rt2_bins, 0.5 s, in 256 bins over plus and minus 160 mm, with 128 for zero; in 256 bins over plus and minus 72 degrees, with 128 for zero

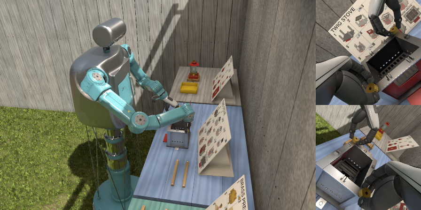R 492 -29 137, 0 -1 -100, 7 100 -1, 18, tips 15 31 124, 24 63 125, 6 63 124. L 379 126 137, 0 1 -100, -100 -3 0, 18, tips 16 -30 124, 23 -63 125, 6 -62 124. Base. Camera 613 -1352 1073, -19 85 -50, 98 20 -3

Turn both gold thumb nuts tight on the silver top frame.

0 127 128 128 127 128 30 246 128 128 128 128 128 128 128 128 128 127 128 128 127 128 30 248 127 128 128 128 128 128 128 128 128 128 128 128
